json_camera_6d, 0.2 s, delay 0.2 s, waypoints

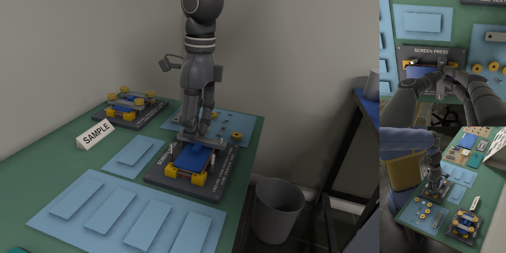R 12 5 568, -4 87 49, 36 -44 82, 0, tips 0 -12 177, 15 10 178, -15 10 179. Camera 1157, 4 -87 -50
{"arm": {"position": [0.012, 0.005, 0.568], "rotation": [-0.932, -0.209, 0.297, 0.360, -0.442, 0.821], "gripper": 0.000, "thumb": [0.000, -0.012, 0.177], "index": [0.015, 0.010, 0.178], "middle": [-0.015, 0.010, 0.179]}}

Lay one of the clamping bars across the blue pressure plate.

{"arm": {"position": [0.012, 0.010, 0.571], "rotation": [-0.932, -0.207, 0.298, 0.361, -0.451, 0.816], "gripper": 0.000, "thumb": [0.000, 0.005, 0.169], "index": [0.015, -0.001, 0.173], "middle": [-0.015, -0.003, 0.173]}}
